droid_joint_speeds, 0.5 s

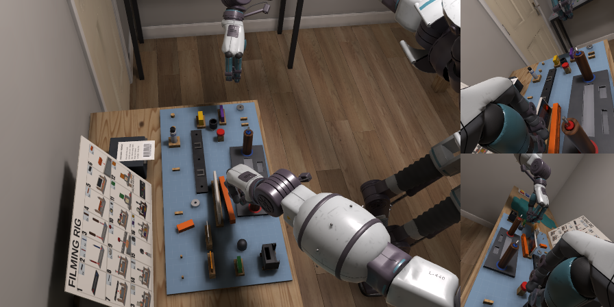R joints 119 74 -90 106 127 -54 -53, 665 -294 187, 6 20 -98, 28 94 21, 0, tips 22 52 153, 34 65 154, 9 64 154. L joints 130 57 -109 113 93 -36 -3, 699 133 133, 5 -7 -100, -54 83 -9, 0, tips 21 -51 153, 34 -64 155, 9 -64 154. Torso joints 408. Base. Camera 828 760 1167, -9 -60 -79, -99 13 1

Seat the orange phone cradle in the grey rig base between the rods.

[0.00, 0.00, 0.00, 0.00, 0.00, 0.00, 0.00, 1.00, 0.000, 0.000, 0.000, 0.000, 0.000, 0.000, 0.000, 0.000, 0.000, -0.48, -0.09, 0.42, -0.50, 0.79, -0.52, -1.61, 1.00, 0.000, 0.000, 0.000, 0.000, 0.000, 0.000, 0.000, 0.000, 0.000, 0.000, 0.000, 0.000, 0.000]
